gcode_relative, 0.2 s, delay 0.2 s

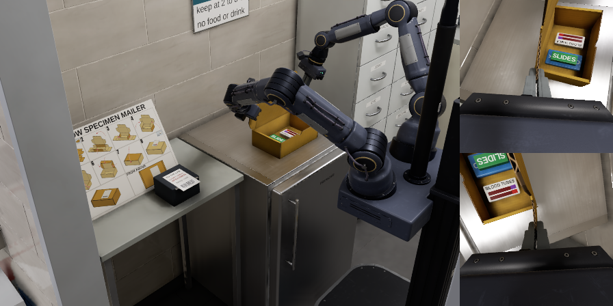R 573 -157 175, 26 24 -94, 94 -27 19, 2. L 589 147 164, 26 -67 -70, -97 -18 -19, 2. Base. Camera -597 1487 1122, 59 -61 -53, -73 -69 -2

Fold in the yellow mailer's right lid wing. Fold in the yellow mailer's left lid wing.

T1 G91 G1 X-5.9 Y3.5 Z-0.8 A1.5 B0.1 C-8.1 S3.6
T2 G91 G1 X-6.7 Y-2.8 Z-1.4 A-1.6 B0.2 C8.3 S3.5
